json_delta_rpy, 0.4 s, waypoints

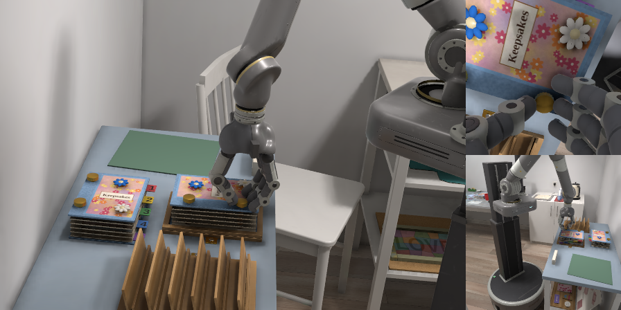R 332 318 94, 0 0 -100, -64 -77 0, 19, tips 0 -20 175, 30 17 177, 0 22 178, -30 18 177. Base. Camera -428 1441 866, 51 -73 -45, -79 -60 7

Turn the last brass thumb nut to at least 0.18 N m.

{"arm": {"position": {"x": -0.4, "y": -0.8, "z": -0.9}, "rotation": {"roll": 0.1, "pitch": 0.0, "yaw": -51.2}, "grip": 0.03, "thumb": {"thumb_x": 0.0, "thumb_y": 4.6, "thumb_z": -1.6}, "index": {"index_x": 0.0, "index_y": -0.8, "index_z": -0.5}, "middle": {"middle_x": 0.0, "middle_y": -5.1, "middle_z": -1.1}, "ring": {"ring_x": 0.0, "ring_y": -1.1, "ring_z": -0.1}}, "base": {"forward": 0.1, "left": 0.0, "turn_left": 0.0}}
